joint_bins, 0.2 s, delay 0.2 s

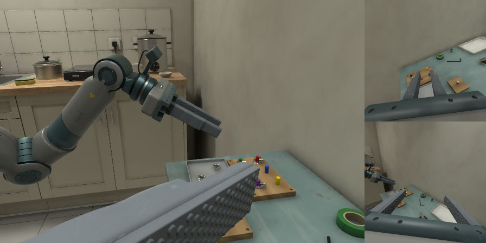R joints 31 22 -9 133 -130 74 7, 629 -113 1098, 72 66 -22, 66 -75 -6, 128. L joints 22 33 2 118 -141 76 -1, 703 361 967, 84 -20 -50, -27 -96 -8, 31. Torso joints 680. Camera 543 -151 1172, 15 93 -34, 99 -17 -2

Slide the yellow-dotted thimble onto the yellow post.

128 128 128 128 128 128 128 255 131 119 124 111 120 119 126 61 128
